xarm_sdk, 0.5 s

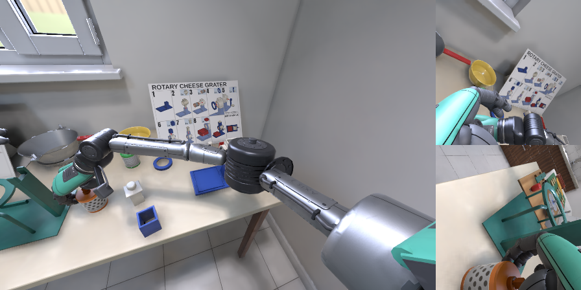R 520 228 60, 33 6 -94, -20 98 0, 52, tips 15 10 125, 24 78 126, 6 76 126, -10 40 66, -21 40 60. L 449 265 307, -8 -97 -21, -96 2 26, 83, tips 15 2 124, 24 -95 126, 6 -95 125, -10 -40 66, -21 -39 60. Base. Camera 158 -31 471, 72 -30 -62, -34 -94 6
right.set_servo_cartesian([520.4, 228.0, 60.1, -179.8, 19.5, -168.6])
right.set_gripper_position(459)
right.move_thumb(15.2, 10.1, 124.6)
right.move_index(23.7, 78.3, 125.6)
right.move_middle(5.9, 75.6, 125.7)
right.move_ring(-9.7, 40.2, 65.9)
right.move_little(-21.5, 39.6, 59.7)
left.set_servo_cartesian([448.7, 265.3, 306.8, 129.1, -70.2, -42.0])
left.set_gripper_position(731)
left.move_thumb(14.8, 2.2, 124.1)
left.move_index(23.7, -95.3, 125.6)
left.move_middle(6.2, -95.4, 125.2)
left.move_ring(-9.9, -40.3, 66.0)
left.move_little(-20.9, -38.7, 59.7)
base.move(0.0, 0.0, 0.0)

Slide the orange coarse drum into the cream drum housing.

right.set_servo_cartesian([519.6, 227.9, 83.2, -184.6, 17.0, -173.4])
right.set_gripper_position(299)
right.move_thumb(18.1, 50.2, 114.3)
right.move_index(21.8, 57.1, 120.6)
right.move_middle(5.9, 56.8, 119.0)
right.move_ring(-9.7, 40.1, 60.6)
right.move_little(-20.1, 39.7, 54.8)
left.set_servo_cartesian([448.7, 265.3, 306.9, 129.1, -70.2, -42.0])
left.set_gripper_position(729)
left.move_thumb(15.4, 2.7, 123.9)
left.move_index(24.1, -95.0, 125.6)
left.move_middle(6.3, -95.6, 125.2)
left.move_ring(-10.0, -40.6, 65.3)
left.move_little(-21.1, -39.1, 59.5)
